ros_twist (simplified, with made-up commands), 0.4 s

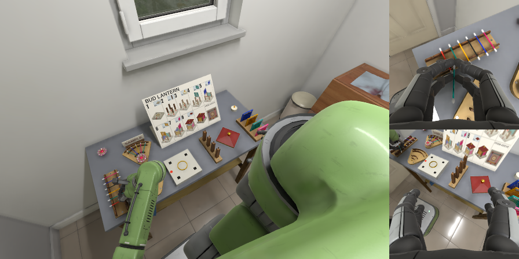R 254 -457 211, 63 35 -70, 48 -88 -1, 126, tips 18 -74 147, 18 74 147, -18 74 147, -18 -74 147. L 454 71 60, 32 52 -79, 85 -52 1, 0, tips 18 7 146, 18 -6 146, -18 -8 146, -18 8 146. Base. Camera 93 -44 811, 51 -34 -79, -56 -83 0

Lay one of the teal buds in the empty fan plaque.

right_twist: {linear: {x: 0.000, y: 0.000, z: 0.000}, angular: {x: 0.00, y: 0.00, z: 0.00}}
right_gripper: {position: 0.126}
right_thumb: {thumb_x: 0.000, thumb_y: 0.000, thumb_z: 0.000}
right_index: {index_x: 0.000, index_y: 0.000, index_z: 0.000}
right_middle: {middle_x: 0.000, middle_y: 0.000, middle_z: 0.000}
right_ring: {ring_x: 0.000, ring_y: 0.000, ring_z: 0.000}
left_twist: {linear: {x: 0.052, y: -0.129, z: -0.009}, angular: {x: 0.01, y: 0.02, z: -0.71}}
left_gripper: {position: 0.000}
left_thumb: {thumb_x: 0.000, thumb_y: 0.000, thumb_z: 0.000}
left_index: {index_x: 0.000, index_y: -0.003, index_z: 0.001}
left_middle: {middle_x: 0.000, middle_y: 0.000, middle_z: 0.000}
left_ring: {ring_x: 0.000, ring_y: 0.000, ring_z: 0.000}
cmd_vel: {linear: {x: 0.000, y: 0.000}, angular: {z: 0.000}}
